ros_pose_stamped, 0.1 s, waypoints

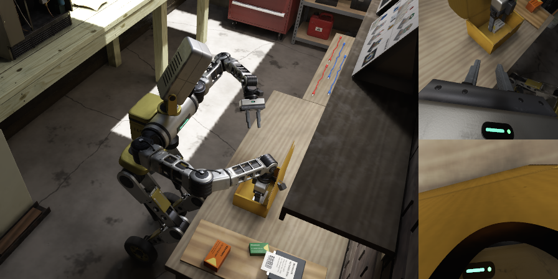R 519 -55 21, 0 0 -100, 0 -100 0, 92. L 368 206 157, 44 -63 -64, -82 -57 0, 35. Base. Camera 713 -1108 1347, -28 66 -70, 90 44 5
right_pose: {position: {x: 0.5185, y: -0.0552, z: 0.0214}, orientation: {x: -1.000, y: -0.001, z: 0.000, w: 0.002}}
right_gripper: {position: 0.0921}
left_pose: {position: {x: 0.3678, y: 0.2065, z: 0.1574}, orientation: {x: 0.803, y: -0.418, z: 0.377, w: 0.195}}
left_gripper: {position: 0.0354}
base: {forward: 0.0000, left: 0.0000, turn_left: 0.000}

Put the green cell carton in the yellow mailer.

right_pose: {position: {x: 0.5156, y: -0.0677, z: 0.1009}, orientation: {x: -1.000, y: -0.001, z: 0.001, w: 0.000}}
base: {forward: 0.0006, left: 0.0000, turn_left: 0.000}
